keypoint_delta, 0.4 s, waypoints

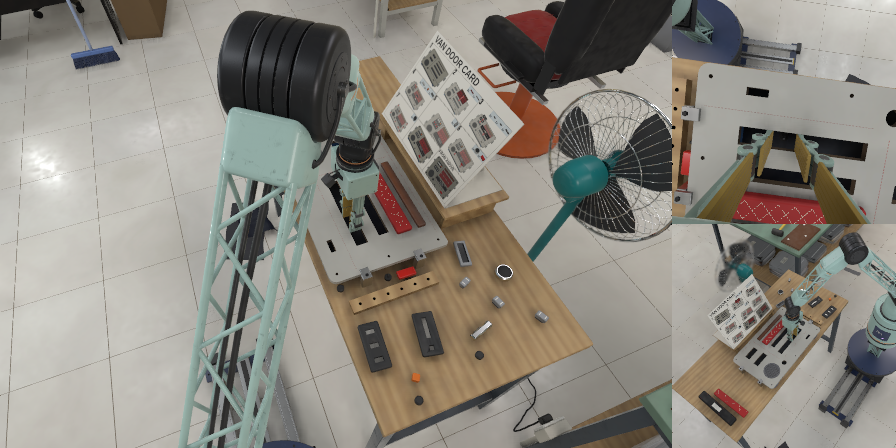R 46 974 694, 0 100 0, -36 0 93, 44. Base. Camera 1036, 0 82 57, 100 0 0

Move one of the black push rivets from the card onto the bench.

R499530499 B500500500
